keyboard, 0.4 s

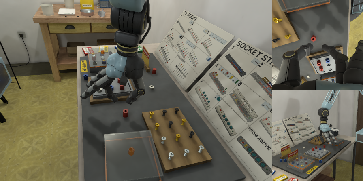R -19 393 457, -5 100 1, -100 -5 7, 28, tips 0 -27 176, 30 125 157, 0 25 178, -30 125 157. Camera 483, 5 61 79, 100 -7 0

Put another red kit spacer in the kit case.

> d13 f12 s11 q4
